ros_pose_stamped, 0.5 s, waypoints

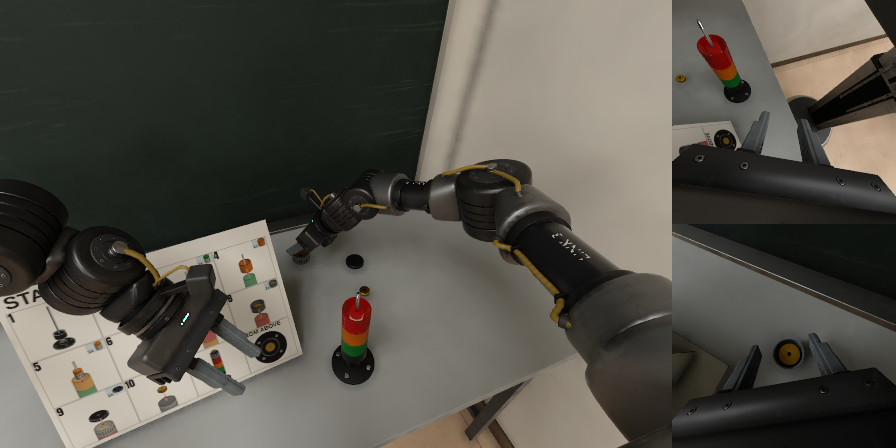R 736 -107 68, 45 46 -77, 71 -70 0, 66. L 349 39 241, -32 -56 -77, -87 50 0, 40. Base. Head -17 41. Camera 131 -24 657, 72 -22 -66, -29 -96 0
right_pose: {position: {x: 0.7361, y: -0.1071, z: 0.0677}, orientation: {x: -0.866, y: -0.364, z: -0.316, w: 0.132}}
right_gripper: {position: 0.0661}
left_pose: {position: {x: 0.3485, y: 0.0386, z: 0.2407}, orientation: {x: 0.471, y: -0.813, z: 0.172, w: 0.296}}
left_gripper: {position: 0.0398}
base: {forward: 0.0000, left: 0.0000, turn_left: 0.000}
head: {pan: -0.296, tilt: 0.717}

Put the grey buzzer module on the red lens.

right_pose: {position: {x: 0.7363, y: -0.1083, z: 0.0273}, orientation: {x: -0.868, y: -0.360, z: -0.316, w: 0.132}}
left_pose: {position: {x: 0.3486, y: 0.0389, z: 0.2407}, orientation: {x: 0.471, y: -0.813, z: 0.171, w: 0.297}}
head: {pan: -0.295, tilt: 0.716}
